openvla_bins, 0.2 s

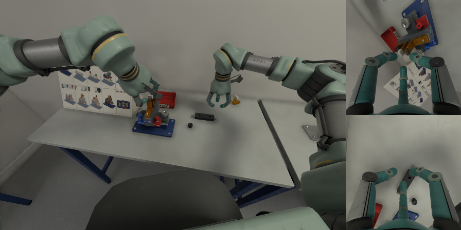R 226 -60 634, 14 63 76, -24 77 -59, 32, tips 0 -24 147, 21 12 146, -21 12 146. L -99 -80 465, 9 21 97, -15 97 -19, 32, tips 0 24 147, 21 -12 147, -21 -12 147. Base. Camera 504, 0 -69 -72

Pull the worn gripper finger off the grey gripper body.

148 117 135 139 161 161 57 128 128 128 128 128 128 128 128 128 128 128 128 128 128 128 57 128 128 128 128 128 128 128 128 128 128 128 128
